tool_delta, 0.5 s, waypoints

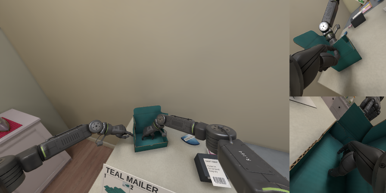R 23 636 408, 0 100 0, -100 0 -8, 37, tips 13 6 105, 13 75 106, 5 36 62, -8 34 55, -18 31 46. L -124 556 365, 27 96 9, -91 29 -30, 0, tips 27 -66 79, 24 -91 103, 4 -34 54, -9 -31 49, -19 -32 46. Base. Camera 1450, 0 55 83, 100 0 0

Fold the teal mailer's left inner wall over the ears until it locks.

R500499492501500500499t500500500i501498500m500500500r500500500l500500500 L497585486507493478500t499500500i502486492m500500500r500500500l500500500
